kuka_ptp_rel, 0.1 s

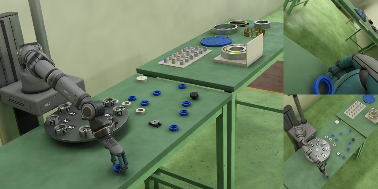R joints 31 78 39 49 -62 29 29, 690 -154 16, 0 0 -100, 97 -26 0, 35, tips 13 12 105, 20 61 105, 5 60 106. Torso joints 590. Base. Camera 1508 -927 783, -60 69 -41, 77 63 -9

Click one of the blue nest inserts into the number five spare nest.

PTP_REL {A1 0.87, A2 -1.92, A3 0.39, A4 1.83, A5 0.43, A6 0.44, A7 -0.25}
GRIP(20.9)
